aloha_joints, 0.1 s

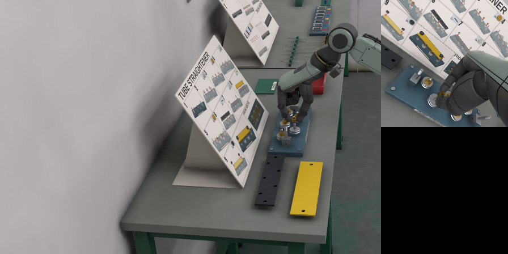R joints 3 -8 126 8 -79 -11, 509 27 922, 5 1 -100, 98 17 5, 2, tips 19 41 148, 21 71 150, 8 54 76, -14 51 67. Torso joints 713. Base. Camera 35 1573 1749, 41 -79 -46, -91 -41 -11
[0.052, -0.136, 2.195, 0.146, -1.381, -0.199, 0.02, 0.019, 0.041, 0.148, 0.021, 0.071, 0.150, 0.008, 0.054, 0.076, -0.014, 0.051, 0.067, 0.713, 0.000, 0.000, 0.000]

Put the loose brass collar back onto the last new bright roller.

[0.052, -0.142, 2.183, 0.147, -1.363, -0.201, 0.00, 0.021, 0.048, 0.147, 0.022, 0.064, 0.148, 0.008, 0.053, 0.076, -0.014, 0.051, 0.067, 0.713, 0.000, 0.000, 0.000]
